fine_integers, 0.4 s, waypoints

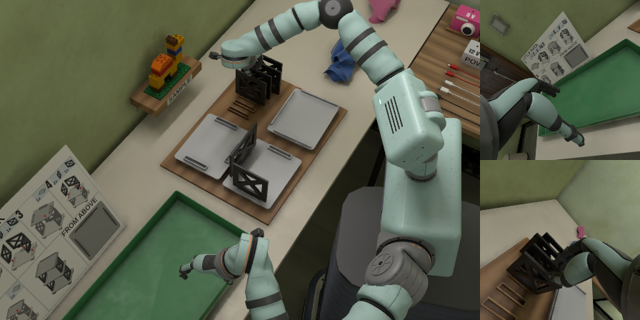R 528 -436 159, -3 -8 -100, -35 -93 9, 13, tips 12 27 104, 18 52 105, 3 52 105. L 483 284 245, 0 0 -100, -100 0 0, 81, tips 13 10 103, 18 -89 104, 3 -90 105. Base. Camera 308 810 1478, 11 -57 -82, -98 -21 1
52836,-43628,15857,30090,-5474,-307,1316,1241,2656,10413,1760,5216,10548,326,5249,10490,48262,28420,24486,22205,-22191,-27,8060,1273,1032,10332,1780,-8904,10426,346,-8954,10525,0,0,0

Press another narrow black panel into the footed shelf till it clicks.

53031,-44264,14869,30048,-5442,-221,1344,1274,2701,10403,1763,5222,10547,328,5256,10488,48272,28521,24454,22212,-22197,-52,8060,1273,1032,10332,1780,-8904,10426,346,-8954,10525,-6,8,-4
